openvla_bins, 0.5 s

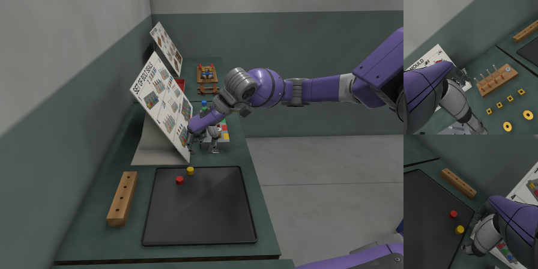R 1 47 728, 1 84 54, -100 6 -7, 21, tips 15 22 124, 15 72 125, 6 43 74, -10 40 66. L 102 190 227, 1 84 54, 100 -1 0, 96, tips 15 12 123, 21 -106 124, 4 -106 125, -13 -107 122. Base. Camera 516, -1 -84 -54

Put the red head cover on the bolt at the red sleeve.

81 173 113 127 125 126 54 128 128 128 128 128 128 128 128 128 128 128 128 128 128 128 128 128 128 255 128 128 128 128 128 128 128 128 128 128 128 128 128 128 128
